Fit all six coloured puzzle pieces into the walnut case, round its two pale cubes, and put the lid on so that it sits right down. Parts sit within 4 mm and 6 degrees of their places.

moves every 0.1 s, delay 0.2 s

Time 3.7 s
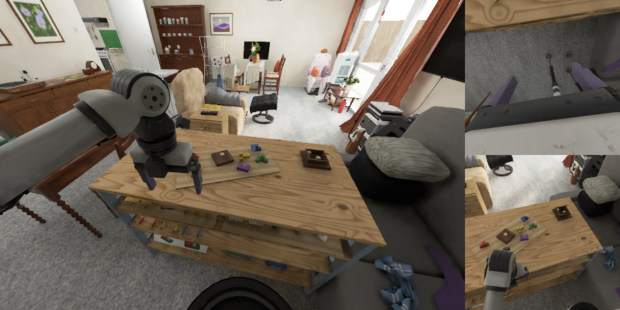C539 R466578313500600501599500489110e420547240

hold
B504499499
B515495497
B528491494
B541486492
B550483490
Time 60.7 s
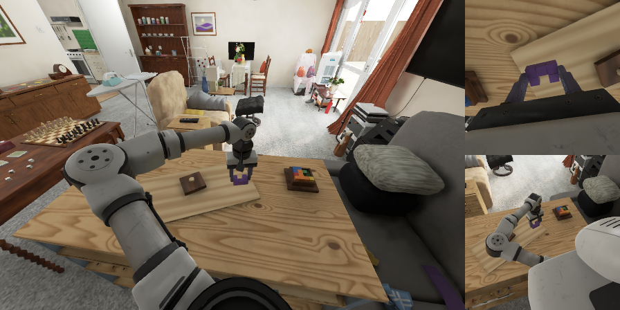C539 R516620361500600500402500479060e443554308

R549501513500476499500
R549501512501476499500
R549500512501476500500
R549500513501476500500
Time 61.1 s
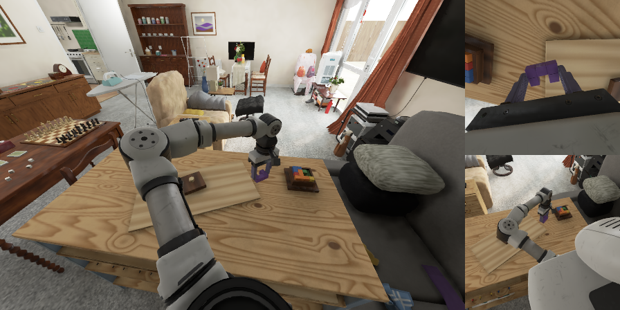C539 R537620366500600500416500445060e460552320

R549501513501476500500
R549501512500476500500
R549500512500476500500
R549501513501476500500
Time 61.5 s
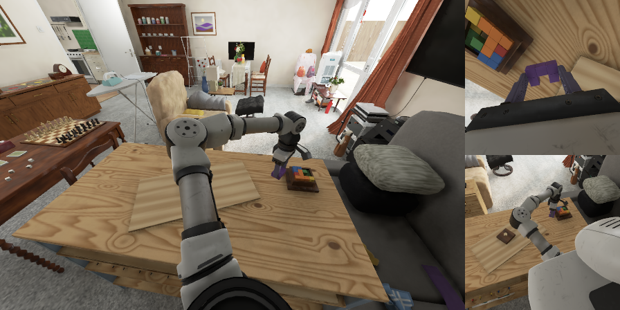C539 R559620371500600499442499419060e480552329

R549501512501476500500
R546501511501477500500
R541502511501480500500
R531504509501487499500
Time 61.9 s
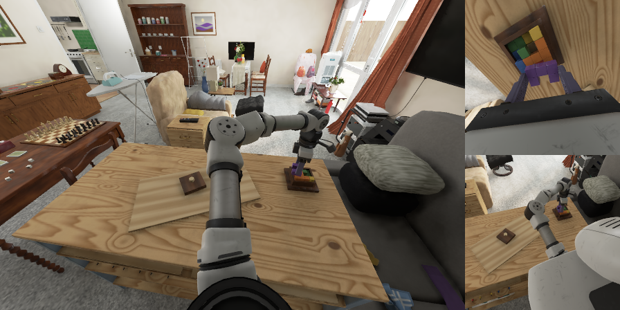C539 R580621376500600499475499403060e502554333

R521506506501494499500
R510504503500498500500
hold
hold
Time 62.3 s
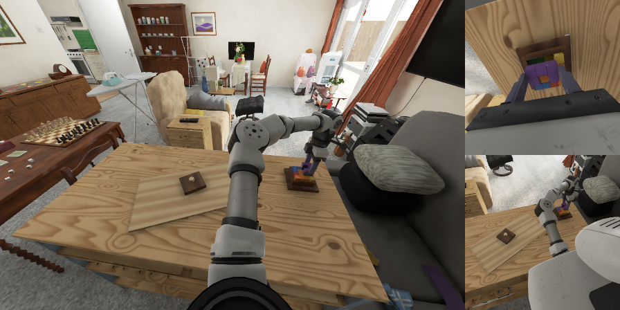C539 R591623379500600500487500401060e513557333

hold
hold
R500502500
R501505501500499500500
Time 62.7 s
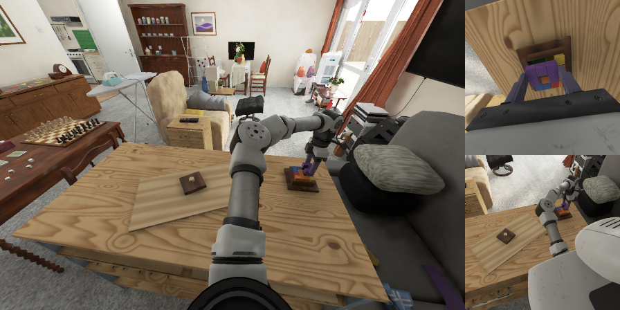C539 R590623379500600500487500401060e513557333

R501508501
R500510500
R500511500
R500510500
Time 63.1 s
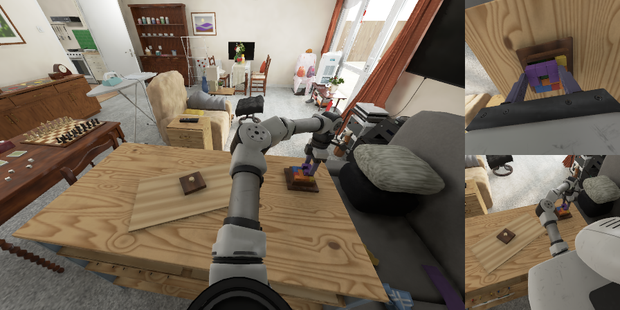C539 R591626379500600500488500401060e513559334

R500506500
hold
R500500500
hold
